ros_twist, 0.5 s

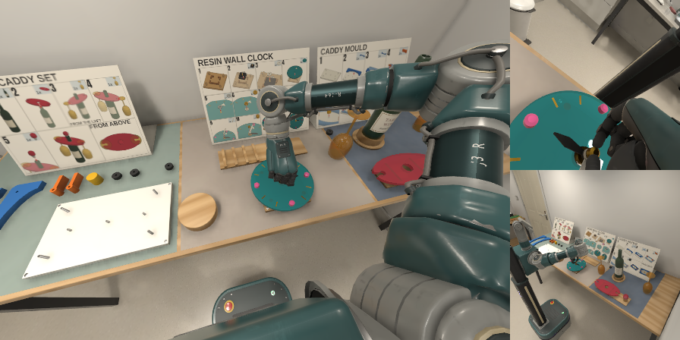R 395 -173 64, 9 -1 -100, -100 -1 -9, 2, tips 18 34 106, 19 58 108, 7 44 67, -10 42 59, -21 40 54. Base. Head -14 53. Camera 125 -21 494, 59 -14 -80, -24 -97 0

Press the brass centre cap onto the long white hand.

twist: {linear: {x: 0.000, y: -0.001, z: -0.015}, angular: {x: 0.00, y: 0.00, z: 0.00}}
gripper: {position: 0.000}
thumb: {thumb_x: 0.001, thumb_y: 0.006, thumb_z: -0.004}
index: {index_x: 0.001, index_y: -0.004, index_z: -0.002}
middle: {middle_x: 0.000, middle_y: 0.000, middle_z: -0.005}
ring: {ring_x: 0.000, ring_y: 0.002, ring_z: -0.004}
little: {little_x: -0.001, little_y: 0.002, little_z: -0.005}
cmd_vel: {linear: {x: 0.000, y: 0.000}, angular: {z: 0.000}}
head: {pan: 0.00, tilt: 0.00}
